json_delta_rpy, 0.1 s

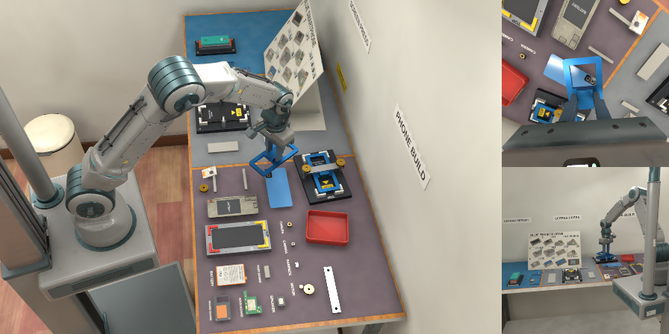R 577 62 121, 1 -1 -100, -37 93 -1, 30. Base. Camera 183 -794 1238, 22 58 -78, 94 -35 0

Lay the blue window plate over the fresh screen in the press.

{"arm": {"position": {"x": -7.2, "y": 27.3, "z": 0.3}, "rotation": {"roll": 0.3, "pitch": 0.1, "yaw": -3.1}, "grip": 0.22}}
